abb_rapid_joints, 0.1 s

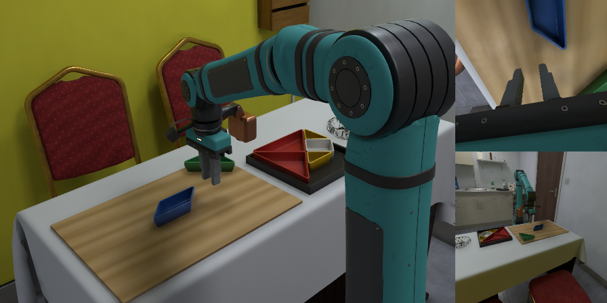R joints 8 0 112 -1 67 77, 630 -79 92, 0 -1 -100, 100 9 0, 26. Camera -222 442 672, 74 -50 -46, -57 -82 -4
MoveAbsJ [7.7,0.2,112.3,-0.5,67.3,77.2], vmax, fine, tool0;
g_MoveTo 25.6;

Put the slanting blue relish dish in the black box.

MoveAbsJ [2.0,0.4,112.8,0.0,66.6,82.7], vmax, fine, tool0;
